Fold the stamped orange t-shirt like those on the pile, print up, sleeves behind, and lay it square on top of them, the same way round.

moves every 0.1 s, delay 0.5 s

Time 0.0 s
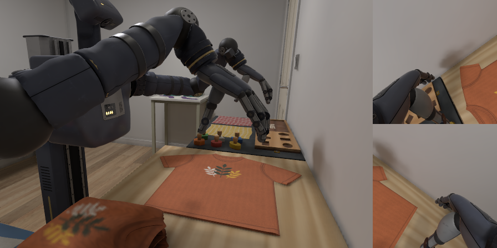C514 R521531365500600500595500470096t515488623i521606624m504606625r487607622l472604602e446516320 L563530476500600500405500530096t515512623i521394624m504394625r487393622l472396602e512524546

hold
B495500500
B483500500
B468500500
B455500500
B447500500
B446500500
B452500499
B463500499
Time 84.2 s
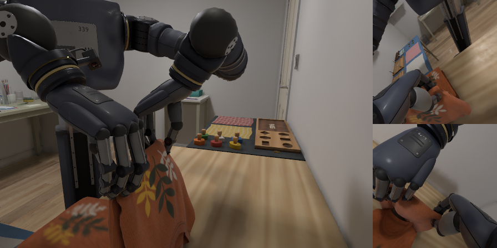C514 R475539325507600498595492470002t512543622i519560626m503561626r487553622l473554610e368497334 L487539357507600497595492470001t519457622i519441626m504442625r488447622l472446609e529498421

R492504502499500498500 L493503503499500498500
R493504502 L493503502
R493503502500500498500 L493503502500500499500
R494502502 L494503502500500499500
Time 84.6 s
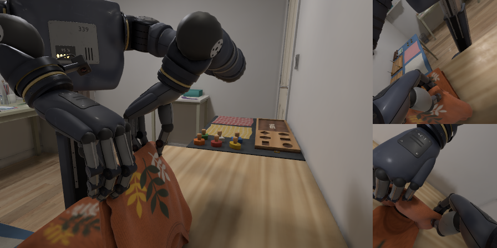C514 R471540326510600497595490470002t512543622i519560626m503561626r487553622l473554610e363499334 L483540358510599497595490470001t519457622i519441626m504442625r488447622l472446609e529499421

R495503501500500499500 L495502501500500498500
L497501501
hold
hold
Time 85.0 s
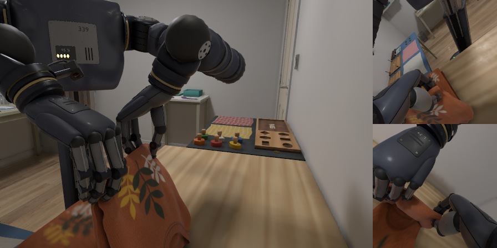C514 R468542327512599496595487471002t512543622i519560626m503561626r487553622l473554610e359501335 L480542359512599496595488470001t519457622i519441626m504442625r488447622l472446609e528500421

hold
hold
hold
R497501501499501499500 L497501501
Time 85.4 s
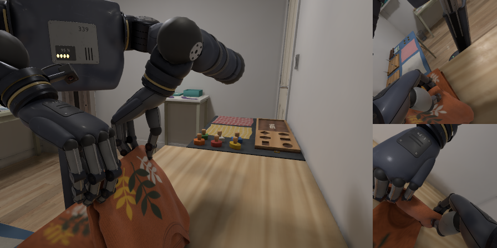C514 R467543327513599496595486471002t512543622i519560626m503561626r487553622l473554610e357501335 L479542360513599496594486470001t519457622i519441626m504442625r488447622l472446609e528500420

R495503502 L495503501499500499500
R493505503500500498500 L493504502499500498500
R492505503500500498500 L492505503499500498500
R491506502499500498500 L491506503499500498500
R491506502499500498500 L491506503499500498500
R490507503499500497500 L491506503499500498500
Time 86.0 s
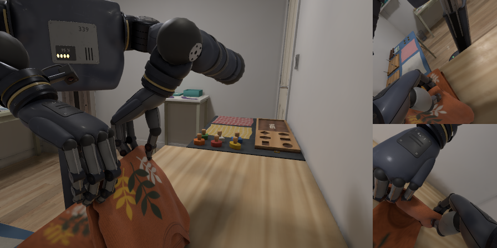C514 R466543328514599495594485470002t512543622i519560626m503561626r487553622l473554610e356502335 L478543360514599496594485470001t519457622i519441626m504442625r488447622l472446609e528500420

R490507503499500497500 L490507503499500497500t501472485
R489507503499500497500 L489507503499500497500
R489508503500500497500 L489507503500500497500
R489509503500500497500 L489508504499500497500
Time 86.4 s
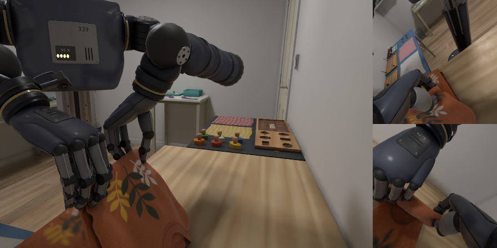C514 R463546329517598494594482470002t512543622i519560626m503561626r487553622l473554610e351504337 L475545361517598494594482471001t519457622i519441626m504442625r488447622l472446609e527502420

R489508503499500497500 L488508504499501497500
R488508504499500497500 L489509504499500497500
R488509504499500496500 L488509504499500496500
R488510503499500496500 L488509503499500496500
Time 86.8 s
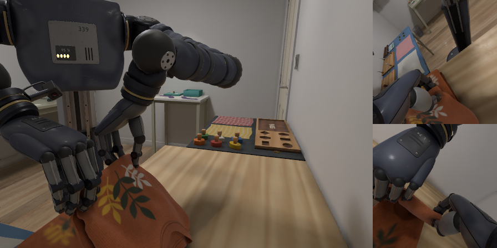C514 R458549330521597493593478471002t512543622i519560626m503561626r487553622l473554610e345506339 L470548362521597493593478471001t519457622i519441626m504442625r488447622l472446609e526503419

R489510504499500496500 L488509503499500496500
R489510503499500496500 L489509504499500496500
R489510503499500496500 L490509504499500497500
R489509503499500496500 L489509503498500497500i500521492
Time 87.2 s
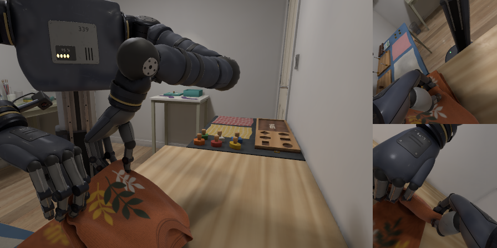C514 R454553332526596492592473471002t512543622i519560626m503561626r487553622l473554610e338509342 L466552364526596492592473471001t519457622i519441626m504443625r488447622l472446609e524505418

R490509504499500497500 L489509503498500497500e495500494
R490509503499500497500 L490508503499500497500e495500494
R490508503499500497500 L491507503499500497500r500501500l500501500
R490507503499500497500 L490507503499500497500m501510496
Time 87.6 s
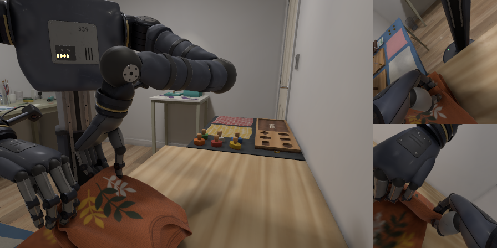C514 R449557333532594490590467472002t512543622i519560626m503561626r487553622l473554610e332511346 L461556365531594490590467472001t519457623i519441626m504443625r488447622l472446609e521507416

R491507503 L491507503499500497500i504521491r500501500
R492507503499500498500 L492506503
R493506502499500498500 L493506502500500498500
R494505502500500498500 L493505502t500471485i500521491
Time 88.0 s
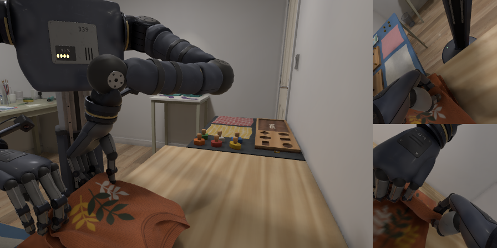C514 R445561334536593489588462472002t512543622i519560626m503561626r487553622l473554610e327514350 L457560366536593488588462472000t518457622i516441626m504443625r488448622l472446609e519507414

R494504501 L494504502499500499500
R496503501500500499500 L496502502499500499500r500501499
L499501501
hold
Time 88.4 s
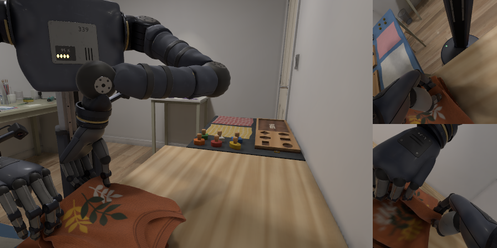C514 R442563336539591487587459473002t512543622i519560626m503561626r487553622l473554610e323515354 L453563367539591488587459473000t520458623i521441626m504443625r488448622l472447609e516509412

Lr500501500
hold
hold
hold
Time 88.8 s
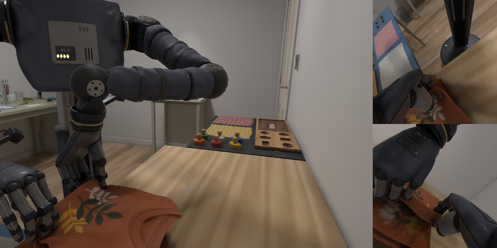C514 R440565336540591488587458473002t512543622i519560626m503561626r487553622l473554610e321515355 L452564368540591487586457473000t520458623i520441626m504443625r488448622l472447609e515509411

R499500501 L498500501
R497501501500500499500 L497501501500500499500
R495502501 L495502501
R494503501499500498500 L494503501499500498500
R494503501 L494503502
R494504502499500498500 L494503502500500499500
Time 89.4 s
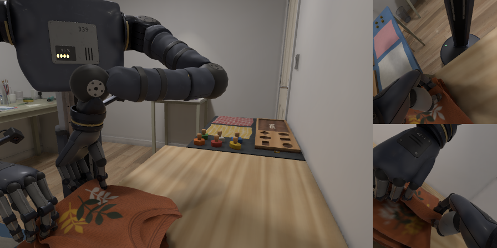C514 R440565336540591488587458473002t512543622i519560626m503561626r487553622l473554610e321515355 L452564368540591487586458473000t520458623i520441626m504443625r487449622l472447609e515509411

R494503502 L494503502500500499500
R494503502500500499500 L494503502499500498500
R495502501500500499500 L495502501
R496502501 L496502501500500499500
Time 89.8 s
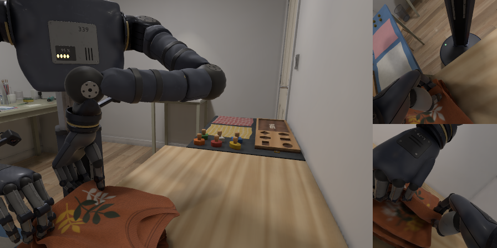C514 R438566336542590487586456473002t512543622i519560626m503561626r487553622l473554610e319516358 L450565369542590486585455473000t520458623i520441626m504443625r487449622l472447609e513510410

R498502500500500499500
hold
R500500500
hold
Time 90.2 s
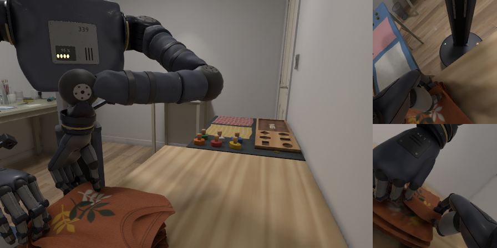C514 R436567337544589486585454474002t512543622i519560626m503561626r487553622l473554610e317517360 L447566369544589486584454473000t520458623i520441626m504443625r487449622l472447609e511511409

Rt507527486
R498500501t506520491i501483494m501490496r500501500l500501500 L498500501t498478490i500517494m500508497r500499500l500499500
R497500501t504503499i501493498m501495498r500505500l500505500 L497500501t496495498i501507498m500501499r500494500l500494500
R497500501t503492502i501499499m501499499r500508500l499508500 L496500501t495507501i501500499m500497500r500493499l500491500
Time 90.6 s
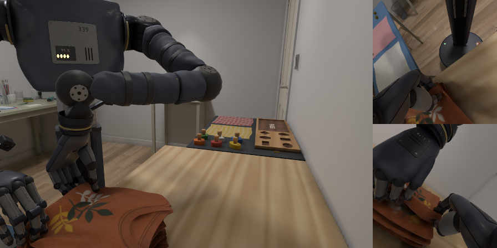C514 R435567337545588486584453474002t512543622i519560626m503561626r487553622l473554610e316517361 L447567369545588486584453473000t520458623i520441626m504443625r487449622l472447609e511511408

R497500501t502489502i500501499m501500499r500508500l500505499 L496500501t495508501i501499499r500493500l499492500
R497500501t502488501i500503499m500504499r500507500l500506500 L496500502t495512501i500495499m501495499r500493500l500493500
R497500501t501491501m500503500l500505500 L496500502t496509500
R497500501t500494500i500505500m500505500r500505500l500507500 L496500501t498509500i500494500m500494500r500494500l501494500
R496500501i500504500m500504500r500504500l500506500 L496500501t500503500
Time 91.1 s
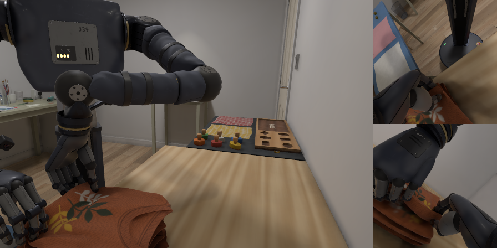C514 R434567337545588486584453474004t514540623i521560626m504560626r487557622l472558610e316516361 L446567370545588486584453473004t519460623i521441626m504442626r487444622l472442609e510511408

R496500502t500496500i500505500m500505500r500505500l500506500 L496500501t501503500i500495500m500495500r500494500l500494500
R497500502m500504500r500504500 L496500502t501502500i500496500m500496500r500495500l500495500
R497500501t500495500i500505500m500505500r500505500l500505500 L496500502t501504500i500495500m500495500r500494500l500495500
R497500501 L496500501l500496500
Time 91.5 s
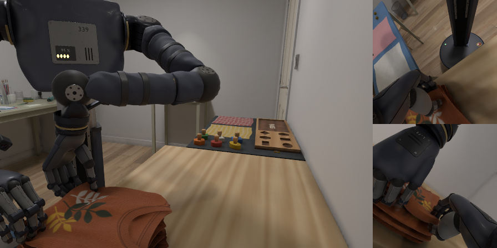C514 R433567338545588486584453474019t515529624i521563625m504563625r487564622l472565609e314516362 L444567370545588486584453473021t514472624i521436625m504436625r487437622l472435609e509512407

R497500501t500495500i500505500m500505500r500505500l500505500 L497500501t500505500i500495500m500495500r500495500l500495500
R497500501 L497500501t500504500
R497500501t500495500i500505500m500505500r500505500l500505500 L496500502t500506500i500495500m500495500r500495500l500495500
R496500501 L496500502
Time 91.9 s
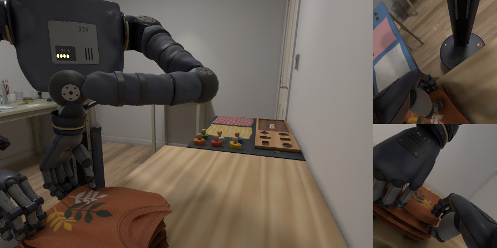C514 R431567338545588486584453474029t515525624i521569625m504569625r487569622l472572609e313515363 L442567371545588486584453473030t515475624i521431625m504431625r487430622l473428609e508512407

R496500501t500494500i500506500m500506500r500506500l500505500 L496500501t500506500i500495500m500495500r500495500l500495500
R497500501t500496500i500503500m500503500r500503500 L496500501t500503500
R497500501t500494500i500506500m500506500r500506500l500505500 L496500501t500506500i500494500m500494500r500494500l500494500
R497500501t500497500i500503500m500503500r500503500 L496500501t500503500i500497500m500497500r500497500l500497500
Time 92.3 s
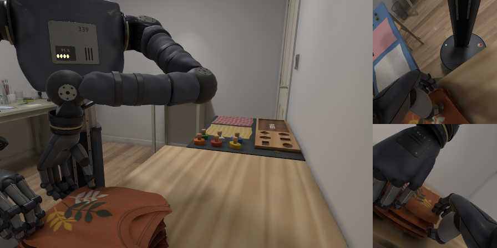C514 R430568339545588486584453474039t515520624i521574625m504574625r487575622l472577609e312515363 L441567371545588486584453473040t515480624i521426625m504426625r487425622l473423609e507512406

R497500501t500494500i500506500m500506500r500506500l501505500 L496500501t500506500i500494500m500494500r500494500l500495500
R497499501t500497500i500503500m500503500r500503500 L497500502t500503500i500497500m500497500r500497500l500498500
R498495501500500502500t500494500i500505500m500505500r500505500l500505500 L498495501501500502500t501506500i500495500m500495500r500495500l500495499
R499490501501500505500t500497500m500503500 L500490501501500505500t501503500l500498500
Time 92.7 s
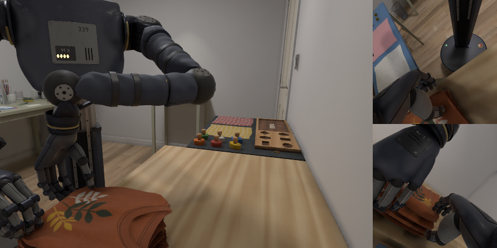C514 R429568339545588486584453474050t515514624i521579625m504579625r487580622l472582609e311514364 L439567372545588486584453473050t515486624i521421625m504420625r487420622l473418609e506513406

R500486500502500507500t500495500i500505500m500505500r500505500l500504499e503480483 L501486501501500507500t500505500i500495500m500495500r500495500l500495499
R501483499502500507500i500503500m500503500e504479482 L502484502502500507500t500503500i500497500m500497500r500497500l500499500
R502481499502500507500t500495500i500504500m500505500r501505500l500503499e505482484 L503481502502500506500t500505500i500495500m500495500r500495500l500496499
R502481499502500507500m500503500e505484486 L504480502502500506500i500497500m500497500r500497500
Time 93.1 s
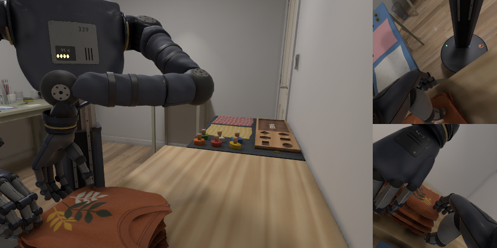C514 R427567340544589486585454474060t515509624i521585625m504585625r487585622l473588609e310513364 L438566372544589486585454473061t515491624i521415625m504415625r487415622l472413609e506513405

R503479499502500506500t500495500i500504500m500504500r500504500l500503499e507485487 L504479503502500506500t500505500i500496500m500496500r500496500l500496498
R505478498502500506500i500503500m500503500l500503499 L506478504502500506500i500497500m500497500r500497500
R506477497502500507500t500496500i500505500m500504500r500504500l500504498 L508477504502500507500t500504500i500496500m500496500r500496500l500495498
R506476498502500507500t500497500m500504500 L508477504502500507500t500503500i500497500m500497500r500497500
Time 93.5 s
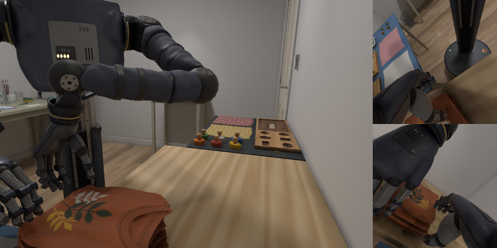C514 R427560339535593489589463472070t515504624i521589625m504590625r487590622l472592608e311505357 L438559373535593489589463472070t515496624i521411625m504410625r487410622l472409609e509512407

R506475498502500506500t500496500i500504500m500504500r500504500l500504498 L509476505502500506500t500504500i500496500m500496500r500496500l499494497
R507475497502500506500i500503500m500504500r500503500 L509475505502500506500t500503500i500496500m500496500r500496500l499496498
R508474496502500506500t500496500i500504500m500504500r500504500l499506497 L510475506503500506500t500504500i500496500m500496500r500496500l499496498
R508475496502500506500 L510476506502500506500
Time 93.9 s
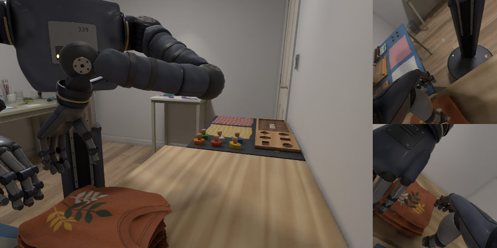C514 R429551338526596492592473471079t515499624i521594625m504594625r487594622l472595607e314499352 L440550375526596491592473471080t515501624i521406625m504406625r487405622l473408608e514509410

R505484498501500504500 L507485504
L502495501501500501500
Ll500498499
hold
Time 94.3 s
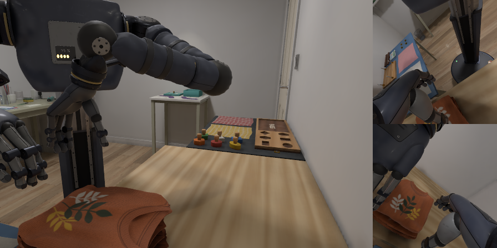C514 R431540337517598495594483470089t515495624i521599625m504599625r488599622l473597606e320495346 L444539377516599494594483470089t515505624i521401625m504401625r487401622l473404606e519507413

L500500500
hold
hold
L501500500
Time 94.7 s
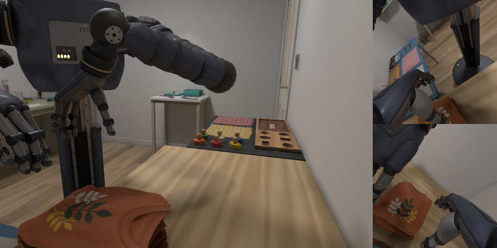C514 R432536337513599496595486470092t515493624i521601625m504600625r488601622l473597606e322494344 L445536378513599496594486470092t515507624i521400625m504400625r487400622l472402605e521506415

hold
L500500500
hold
hold
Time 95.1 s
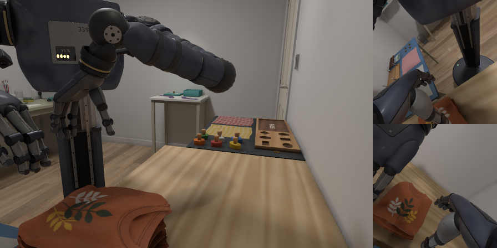C514 R432536337513599496594486470092t515493624i521601625m504600625r488601622l473597606e322494344 L445536378513599496594486470092t515507624i521400625m504400625r487400622l472401605e521506415

L508501500500497501500m500499500r500499500
L516502499500494501500t500501500i499499500l500498499
L522503499499492501500m500499500
L525503499499491502500i500499500m500499500r500499500
L528504498500490502500
L530504498500490502500i500499500m500499500r500499500
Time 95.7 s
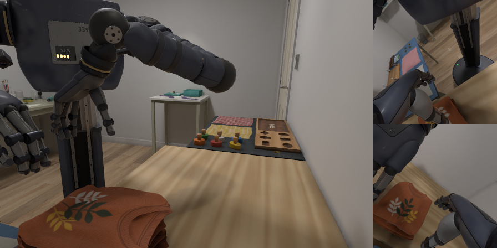C514 R432536337513599496594486470092t515493624i521601625m504600625r488601622l473597606e322494344 L446536378513599496595486470092t515507624i521400625m504400625r487399622l472401605e522506416

L532504498499489502500l500499500
L534504498499488502500t500501500m500499500r500499500
L536505497499488503500e514495529
L537505497499488503500m500499500r500499500l500498499
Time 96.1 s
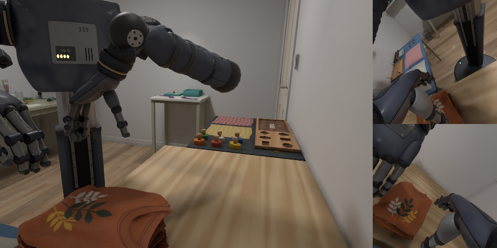C514 R432536337513599496594486470092t515493624i521601625m504600625r488601622l473597606e322494344 L455537377511599497598489483095t515508624i521398625m504399625r487398622l472399604e528506425

L538505497499487503500m500499500
L538505497499486502500t500501500i500499500m500499500r500499500
L539505498500486502500m500499500
L539505498499486503500m500499500r500499500
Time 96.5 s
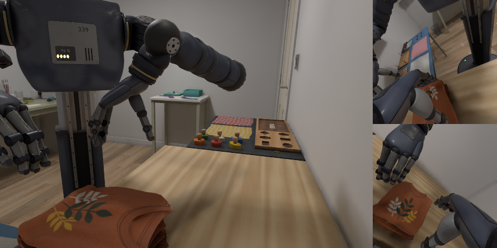C514 R432536337513599496594486470092t515493624i521601625m504600625r488601622l473597606e322494344 L469539376508600497600492500096t515509624i521397625m504398625r487397622l473400604e535505437

L539505498499487503500
L539505497499487502500t500501500i500499500m500499500r501499500l500499499
L538505497499487503500
L537505497499487503500i500498500m500499500r500499500
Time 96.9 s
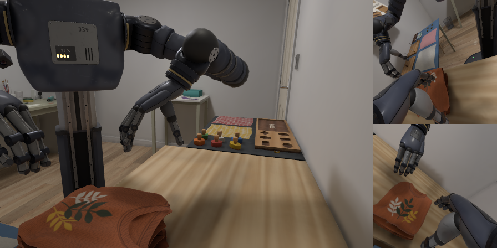C514 R432536337513599496594486470092t515493624i521601625m504600625r488601622l473597606e322494344 L486541374504600497598496519096t515509624i521397625m504397626r487397622l472398603e539504449

L536505498500487502500
L535505498500488502500t500501500m500499500r500499500
L533504498499489502500l499496498
L531504498499489502500m500499500
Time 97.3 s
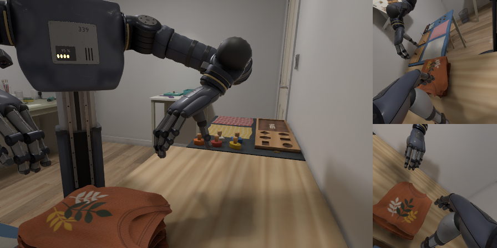C514 R432536337513599496594486470092t515493624i521601625m504600625r488601622l473597606e322494344 L502543372500600497592501539096t515510624i521397625m504396626r487395622l473398604e541503458

L528504498500490502500i500498499e502494505
L525503498500491501500t501501500m500499500r500499500e501496504
L522502499499492501500i500497499e500500503
L519503499499493501500e500500503
